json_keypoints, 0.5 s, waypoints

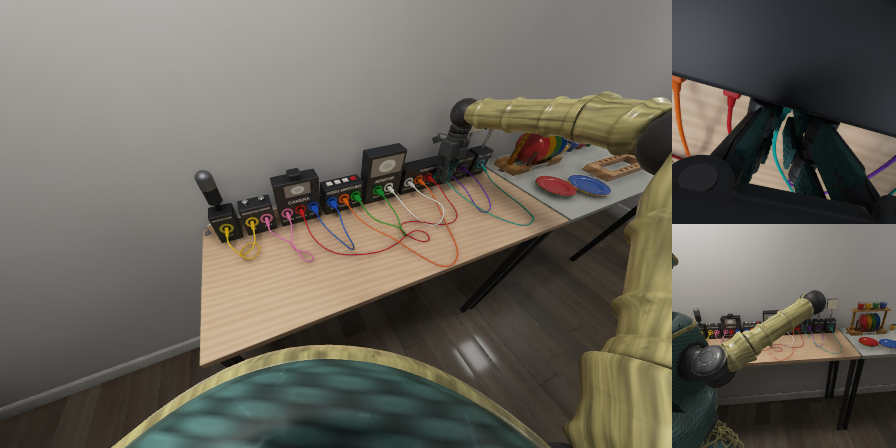R 914 -358 914, -6 -3 -100, 45 -90 0, 11. Base. Head 5 46. Camera 130 5 1414, 70 6 -72, 8 -100 0
{"arm": {"points": [920.4, -354.8, 1033.3, 906.8, -344.2, 913.6, 920.5, -371.5, 913.5]}, "base": [0.0, 0.0, 0.000], "head": [0.079, 0.798]}

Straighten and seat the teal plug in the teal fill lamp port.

{"arm": {"points": [921.1, -354.4, 1034.1, 905.0, -336.8, 914.3, 925.3, -377.6, 914.2]}, "base": [0.1, 0.0, 0.001]}
